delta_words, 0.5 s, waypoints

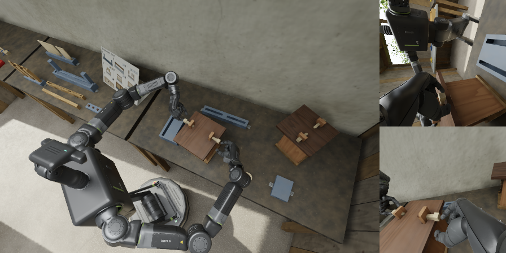R 29 998 380, -65 58 49, 60 0 80, 17, tips 15 25 124, 15 69 126, 7 44 74, -10 40 67, -21 39 60. L -168 997 576, 57 69 -43, 60 0 80, 17, tips 15 -24 124, 15 -70 125, 6 -43 74, -10 -40 66, -21 -39 60. Base. Camera 1251, -12 89 45, 99 13 0

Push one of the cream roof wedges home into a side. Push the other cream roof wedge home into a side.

R right 0 tipaway 0t500500500i500500500m500500499r500500500l500500500 L right 3 down 1 away 6 tipnear 5 tipright 7 open 1t500500500i500500500m500500500r500500500l500499500 B500500500
